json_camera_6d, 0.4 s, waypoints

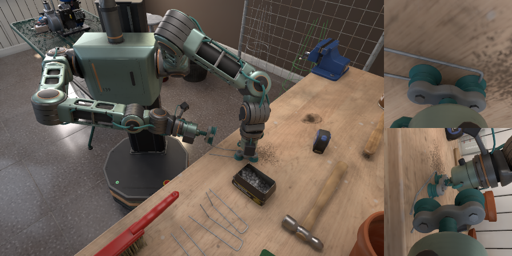R 72 27 774, 97 26 0, 19 -69 -70, 40. L 179 110 788, -1 83 56, 99 10 -13, 40. Camera 614, 0 -72 -69
{"right": {"position": [0.072, 0.027, 0.774], "rotation": [0.181, -0.678, 0.713, 0.187, -0.688, -0.701], "gripper": 0.040}, "left": {"position": [0.179, 0.110, 0.788], "rotation": [0.161, -0.553, 0.818, 0.987, 0.100, -0.127], "gripper": 0.040}}

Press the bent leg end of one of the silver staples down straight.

{"right": {"position": [0.074, 0.033, 0.776], "rotation": [0.181, -0.679, 0.711, 0.190, -0.686, -0.703], "gripper": 0.040}, "left": {"position": [0.179, 0.123, 0.799], "rotation": [0.161, -0.556, 0.816, 0.987, 0.107, -0.122], "gripper": 0.040}}
